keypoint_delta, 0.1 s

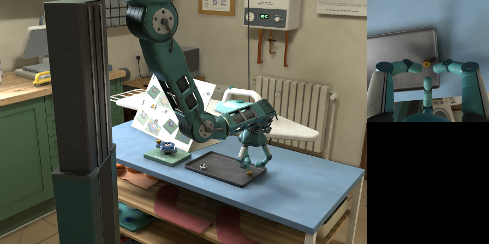R 247 649 1400, 0 100 0, 24 0 -97, 27, tips 0 -22 136, 18 11 136, -19 11 136. Base. Camera 691, 0 32 95, 100 -1 0

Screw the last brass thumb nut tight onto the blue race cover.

R498506501501500496499500505t500500500i500500500m500500500 B500500500
